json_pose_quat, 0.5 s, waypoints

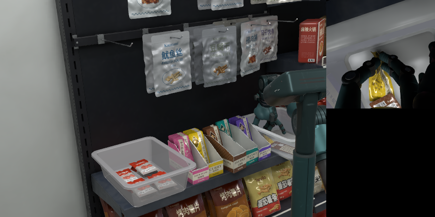R 704 293 1125, 27 12 -96, 46 -89 2, 0, tips 0 -10 145, 35 88 140, 12 5 148, -12 8 147, -35 88 140. Camera -968 250 1785, 91 27 -31, 26 -96 -7
{"arm": {"position": [0.704, 0.293, 1.125], "rotation": [0.024, -0.960, -0.238, -0.146], "gripper": 0.000, "thumb": [0.000, -0.010, 0.145], "index": [0.035, 0.088, 0.140], "middle": [0.012, 0.005, 0.148], "ring": [-0.012, 0.008, 0.147], "little": [-0.035, 0.088, 0.140]}}

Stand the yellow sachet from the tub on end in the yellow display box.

{"arm": {"position": [0.702, 0.292, 1.182], "rotation": [0.054, -0.917, -0.228, -0.324], "gripper": 0.001, "thumb": [0.000, -0.001, 0.142], "index": [0.035, 0.082, 0.143], "middle": [0.012, -0.003, 0.145], "ring": [-0.012, 0.002, 0.145], "little": [-0.035, 0.084, 0.143]}}
